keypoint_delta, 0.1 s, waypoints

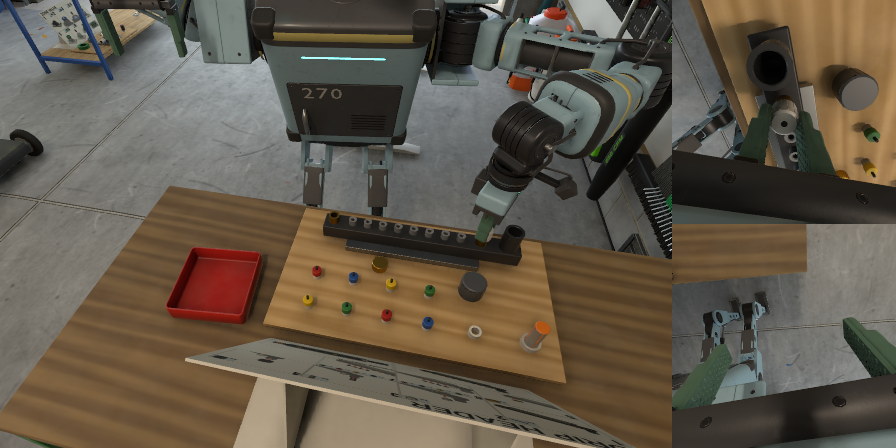R -344 305 715, 0 100 0, -100 0 7, 110. L 270 534 471, 0 100 0, -61 0 -79, 25. Base. Camera 629, -1 74 67, 100 1 0

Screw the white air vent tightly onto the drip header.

R500500500 L500500500506500534493500465 B500500500
